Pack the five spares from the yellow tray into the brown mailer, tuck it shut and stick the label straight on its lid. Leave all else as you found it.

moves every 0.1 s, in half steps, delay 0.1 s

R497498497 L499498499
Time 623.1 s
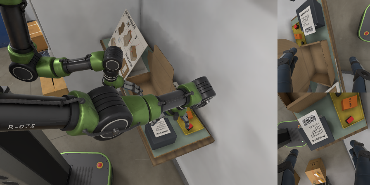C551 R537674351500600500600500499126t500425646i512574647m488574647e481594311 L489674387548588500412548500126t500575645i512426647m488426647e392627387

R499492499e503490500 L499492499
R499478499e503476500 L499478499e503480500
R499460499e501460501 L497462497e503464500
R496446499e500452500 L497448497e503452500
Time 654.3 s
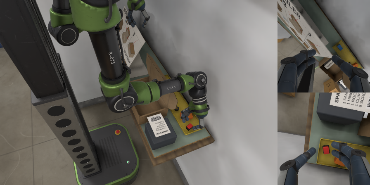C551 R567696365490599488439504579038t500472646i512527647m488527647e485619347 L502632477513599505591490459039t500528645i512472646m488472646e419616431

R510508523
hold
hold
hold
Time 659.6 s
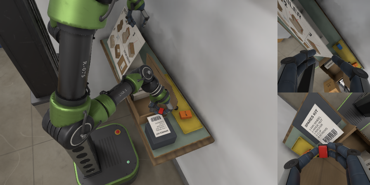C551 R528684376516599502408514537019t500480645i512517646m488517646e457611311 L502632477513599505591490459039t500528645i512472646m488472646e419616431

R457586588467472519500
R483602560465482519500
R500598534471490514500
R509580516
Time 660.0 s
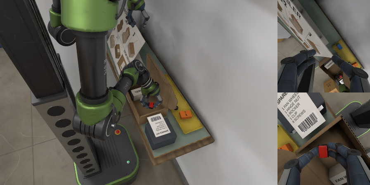C551 R520696390509599489402511518019t500480645i512517646m488517646e471616322 L502632477513599505591490459039t500528645i512472646m488472646e419616431

R510560506
R507540503499498502500
R506524500t500512496i500491497m500491497
Rt500504499i500496499m500496499
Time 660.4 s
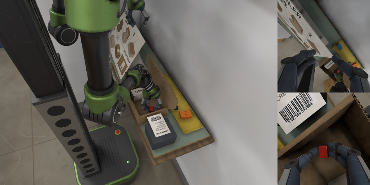C551 R521708393506598481402509515019t500480645i512517646m488517646e474618332 L502632477513599505591490459039t500528645i512472646m488472646e419616431

R502504501t500499500i500501500m500501500
Rt500498500i500502500m500502500
Rt500497500i500503500m500503500
Rt500496500i500504500m500504500
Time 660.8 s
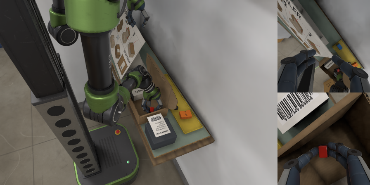C551 R522710393505598482401508515023t500478645i512519647m488519647e475619333 L502632477513599505591490459039t500528645i512472646m488472646e419616431

Rt500495500i500506500m500506500
hold
Rt500498500m500504500
Ri500502500
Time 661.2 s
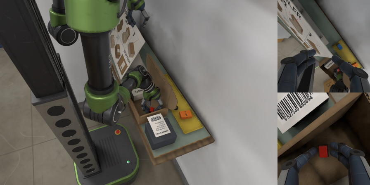C551 R522710393506598482401508515033t500473645i512524647m488524647e475619333 L502632477513599505591490459039t500528645i512472646m488472646e419616431

hold
hold
R494486498
R491468496t500496500i500504500m500504500
R482436491505504498500t500491500i500509500m500509500
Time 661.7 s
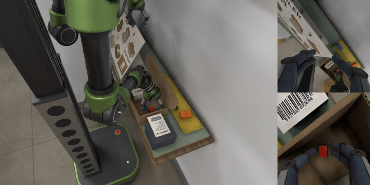C551 R521709393506598482401508515036t500473645i512526647m488526647e474619332 L502632477513599505591490459039t500528645i512472646m488472646e419616431

R476404484512510496500t500492500i500508500m500508500
R472374474524520494500
R473352466533530493500
R484336459539540498500
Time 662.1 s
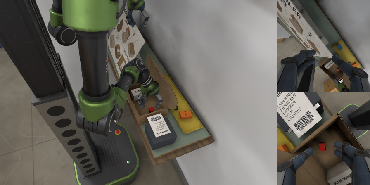C551 R518693390507599490403509522052t500465645i512534647m488534647e472617323 L502632477513599505591490459039t500528645i512472646m488472646e419616431

R499330459539546504500
R518328464538548513500
R538330470534548517500
R560338478534550524500
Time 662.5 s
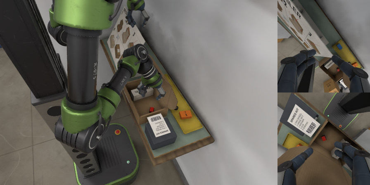C551 R517668385505600508410501544053t500465645i512534647m488534647e463611310 L502632476513599505591490459039t500528645i512472646m488472646e419616431

R582356487531552525500
R610398500527554524500
R630448508520556521500
R637516512508554518500
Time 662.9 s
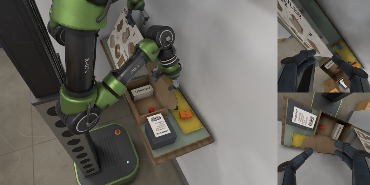C551 R532643383497596529431477569053t500464645i512534647m488534647e458615326 L502632477513599505591490459039t500528645i512472646m488472646e419616431

R633570511495550518500
R615614508485544516500
R598636506480540514500
R582650504476536512500
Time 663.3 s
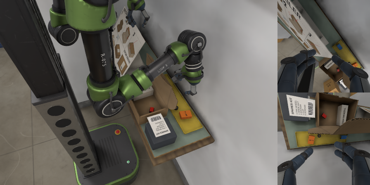C551 R553655385494596528456472586053t500464645i512534647m488534647e475619342 L502632477513599505591490459039t500528645i512472646m488472646e419616431

R569658503475534510500
R558662501475532503500
R545660500477530498500
R527636498481524493500
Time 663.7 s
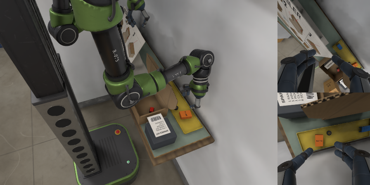C551 R566681386493598516475483595053t500464645i512534647m488534647e489619350 L502632477513599505591490459039t500528645i512472646m488472646e419616431

R514602497487518490500
R503560497493512491500
hold
hold
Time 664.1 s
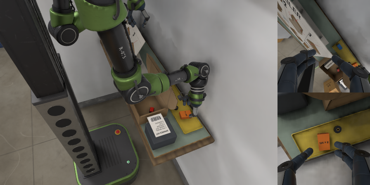C551 R569698385498600509485491598053t500464645i512534647m488534647e496617355 L502632477513599505591490459039t500528645i512472646m488472646e419616431

hold
R498500499
hold
R497504501
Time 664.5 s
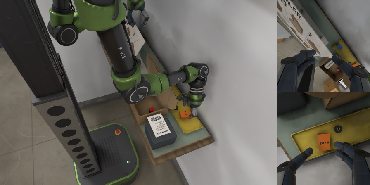C551 R569698385499600509486491599053t500464645i512534647m488534647e496617355 L502632477513599505591490459039t500528645i512472646m488472646e419616431

R497514503
R495526507
R495538507
R495544507
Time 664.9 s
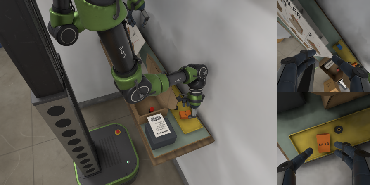C551 R568700386499600509486491599053t500464645i512534647m488534647e496617355 L502632477513599505591490459039t500528645i512472646m488472646e419616431

R497546503
R497540501
R498532499
R498522499
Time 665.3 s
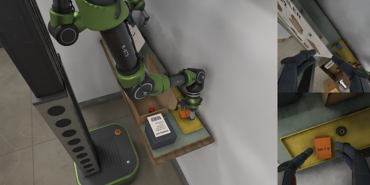C551 R568708387499600509486491599053t500464645i512534647m488534647e499616357 L502632477513599505591490459039t500528645i512472646m488472646e419616431

hold
hold
hold
Rt500508500i500492500m500492500
Rt500512500i500488500m500488500
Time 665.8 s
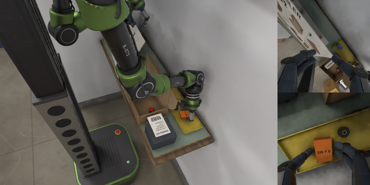C551 R568711387499600509486491599052t500465645i512534647m488534647e500616358 L502632477513599505591490459039t500528645i512472646m488472646e419616431

Rt500512500i500488500m500488500
Rt500504499i500497499m500497499
Rt500508497i500494498m500494498
Rt500514495i500490497m500490497
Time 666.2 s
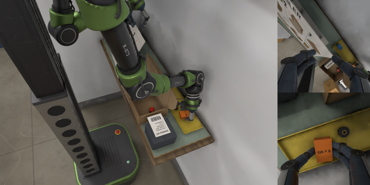C551 R568711387499600509486491599037t500472646i512527647m488527647e500616358 L502632477513599505591490459039t500528645i512472646m488472646e419616431

R498492499t500514495i500489497m500489497
R498480499t500514496i500488497m500488497
R498464499i500487497
R496446499
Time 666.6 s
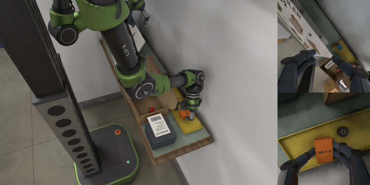C551 R568709387499600509486491599035t500474645i512526646m488526646e500616357 L502632477513599505591490459039t500528645i512472646m488472646e419616431

R496440499
R498444499
R498460499
hold
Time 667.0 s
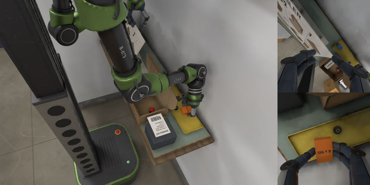C551 R568700387499600509486491599035t500474645i512526647m488526646e496617355 L502632477513599505591490459039t500528645i512472646m488472646e419616431

hold
hold
hold
R497476503499494502500
R493450508497486501500
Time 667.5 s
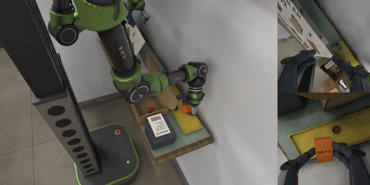C551 R568698387499600509486491599035t500474645i512526647m488526646e496617355 L502632477513599505591490459039t500528645i512472646m488472646e419616431

R487408516496474499500
R477376521497466497500
R466354521497458490500
R454344519499454487500
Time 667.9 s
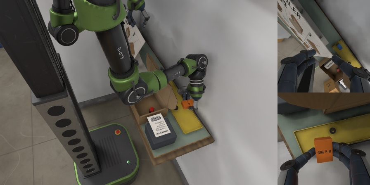C551 R566686389498600507474493596035t500474645i512526647m488526646e492618353 L502632477513599505591490459039t500528645i512472646m488472646e419616431

R442344516501452481500
R432346514502450479500
R422352513502450477500
R411360508502448479500
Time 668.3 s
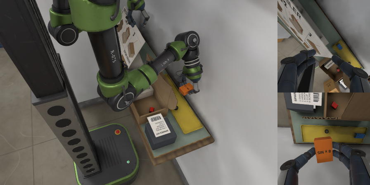C551 R558660392506600508449497586035t500474645i512526647m488526646e482619347 L502632477513599505591490459039t500528645i512472646m488472646e419616431

R392378503499446480500
R376400499498444484500
R359440492495440485500
R352480490494438489500
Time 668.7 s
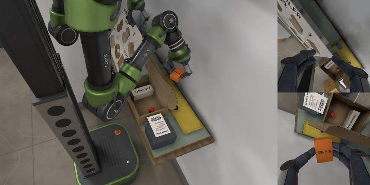C551 R542639394516598511425505566035t500474645i512526647m488526646e472619336 L502632477513599505591490459039t500528645i512472646m488472646e419616431

R354530488493438491500
R370570492493440495500
R397608501492442499500
R425634512491444501500
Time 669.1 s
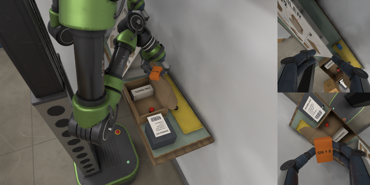C551 R518640392518598512408512536035t500474645i512526647m488526646e470613313 L502632477513599505591490459039t500528645i512472646m488472646e419616431

R455652523488446504500
R477660532487446506500
R497662540484448507500
R512662546484448507500
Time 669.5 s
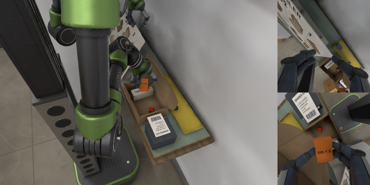C551 R509663395514599510401513505035t500474645i512526647m488526646e475611305 L502632476513599505591490459039t500528645i512472646m488472646e419616431

R524658550486450508500
R529652548486452508500
R526636538491462507500
R520616527494474504500
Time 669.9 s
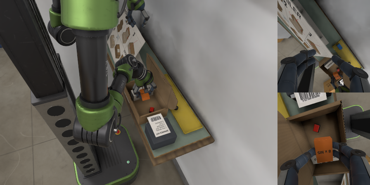C551 R512689403507600504403508475035t500474645i512526647m488526646e472614315 L502632477513599505591490459039t500528645i512472646m488472646e419616431

R511590515497486503500
R504568506
R502544501
R500528500t500510498i500490498m500491498
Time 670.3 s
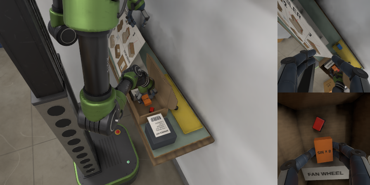C551 R515706407505600501407505464035t500474645i512526647m488526646e473617324 L502632477513599505591490459039t500528645i512472646m488472646e419616431

Rt500503499i500497499m500497499
Rt500499500i500501500m500501500
R498500499t500498500i500502500m500502500
Rt500497500i500503500m500503500
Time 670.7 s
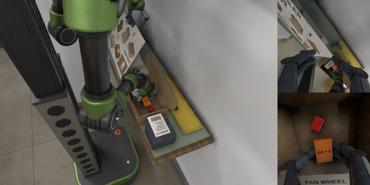C551 R515710407505600501407505464037t500473645i512527647m488527646e473617325 L502632477513599505591490459039t500528645i512472646m488472646e419616431

Rt500496500i500504500m500504500
Rt500495500i500506500m500505500
Rt500496500i500504500
Rm500503500
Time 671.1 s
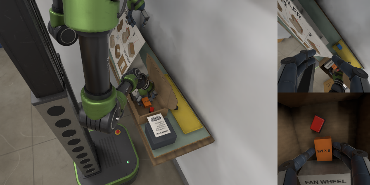C551 R515710407505600501407505464045t500468645i512531647m488531647e473617325 L502632477513599505591490459039t500528645i512472646m488472646e419616431

Ri500501500
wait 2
R498486499 L507504494506514500500t500509500i500491500m500491500
R499470497t500503500i500496500m500496500 L514508491515530499500t500515500i500485500m500485500
R500448494506510502500t500504500i500495500m500495500 L526516482527556498500m500487500
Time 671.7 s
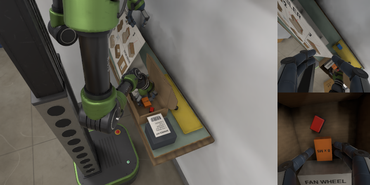C551 R515709407505600501407505464050t500466645i512533647m488533646e473617325 L502633477513599506590490458043t500530645i512471647m488471646e419616431

R503436486511522504500t500504500i500495500 L535522477537576497500
R508434473521548508500i500498500m500498500 L543528472544592498500
R511440459528572511500t500507499i500494499m500495499 L546530469546600497500
R515448450535592514500t500502500i500498500m500498500 L549530468546604497500
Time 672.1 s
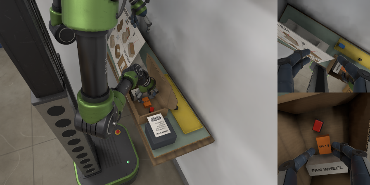C551 R515702406503600505404505471042t500470645i512529647m488529647e471616320 L507635474517597516572499431068t500543645i512458647m488458646e418616435

R518452447539600515500t500507499i500493499m500494499 L549530468546604497500
R519454445542604514500t500498501i500502501m500501501 L549530468546604497500
R519454445542606514500t500497501 L548530469546604497500
R519454445542606514500 L548530469546604497500
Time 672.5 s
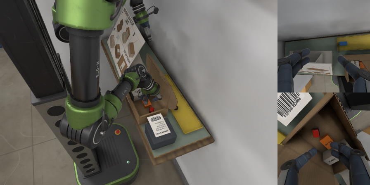C551 R518692397504596527405495529032t500475645i512524646m488525646e464613313 L516641469535589529515525404069t500543645i512458646m488458646e420617440

R518454447540606513500i500502500 L548532469546604498500
R518454447540606513500 L550532470546604498500
R518454449540608513500 L550532470545604500500
R518454449538608513500 L549534472547604501500
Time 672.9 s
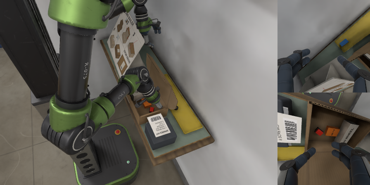C551 R522684388518588543440475576039t500471646i512528647m488527647e455609308 L525646464553581526461550422069t500543645i512458646m488458646e423618443

R517454451538608513500 L549536472546604503500
R518454453538606513500 L544540474545606507500
R518454453538608513500 L543544478541606511500
R519454456536608512500 L537550482538606519500
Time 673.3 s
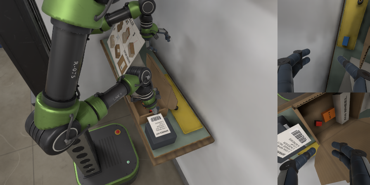C551 R525676380540580544496453588039t500471646i512528647m488527647e447606307 L534652459563577511427563473069t500543645i512458646m488458646e429619446

R521452457536608512500 L533554487536604525500
R523452462534608513500 L529564492532602534500
R526450465534608513500 L524574494528600543500
R529450470533608515500 L522590493525598551500
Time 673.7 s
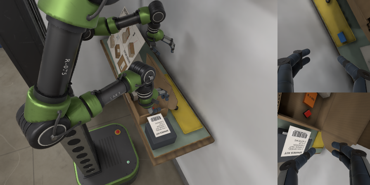C551 R529668373559576529549438562039t500471646i512528647m488527647e440605311 L540662456553584492422553533069t500543645i512458646m488458646e439619447

R532450474532608517500 L520604488525594557500
R534450479531610519500 L515622478526588560500
R536448480531610519500 L512630470530580557500
R538448480531608519500 L503616469526564544500
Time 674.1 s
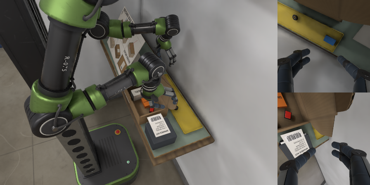C551 R535659367562578505578438508039t500471646i512528647m488527647e441608320 L543679454517597485442522578069t500543645i512458646m488458646e458617448

R538448478533608519500 L498588473520546531500
R537448478535608520500 L494552483513526516500
R535446475538606519500
R532446472540606518500
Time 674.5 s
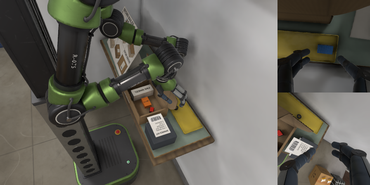C551 R541651364549586484570451448039t500471646i512528647m488527647e448613332 L544696450492600496466501594069t500543645i512458646m488458646e472613444

R531446469543604517500 L497500501500500500500
R528448466545604517500 L497500501
R530448462547602516500
R526450461550600515500
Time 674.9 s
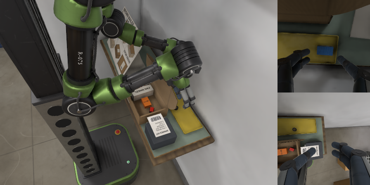C551 R546643359528594483528475407039t500471646i512528647m488527647e456616342 L543697450492600497468500595069t500543645i512458646m488458646e472613444

R524450460551596513500
R517458466543578510500
R512468475532558506500
R505482487518534503500
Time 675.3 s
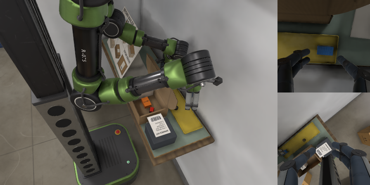C551 R551635352514599499475503403039t500471646i512528647m488527647e461618347 L543697450492600497468500595069t500543645i512458646m488458646e472613444

hold
R498496499502506501500
hold
hold
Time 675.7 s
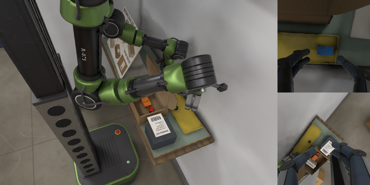C551 R552632351513599506461510408039t500471646i512528647m488527647e462618348 L543697450492600497468500595069t500543645i512458646m488458646e472613444

hold
hold
hold
L496498500
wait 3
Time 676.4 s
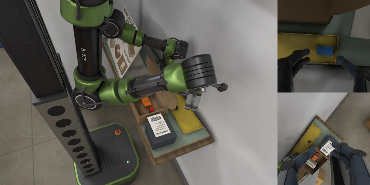C551 R552632351513599505461510409039t500471646i512528647m488527647e462618348 L543697450492600497468500595069t500543645i512458646m488458646e472613444

L495508502
L494520504500498500500
L493534506
L495542507
